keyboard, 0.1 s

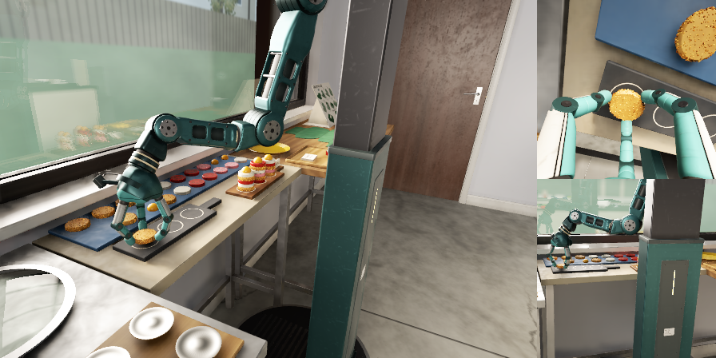R -268 391 667, 0 100 0, 58 0 82, 49, tips 0 -34 152, 28 16 152, -28 16 152. Base. Camera 426, 2 35 94, 100 -4 0

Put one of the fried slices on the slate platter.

> f1 x15
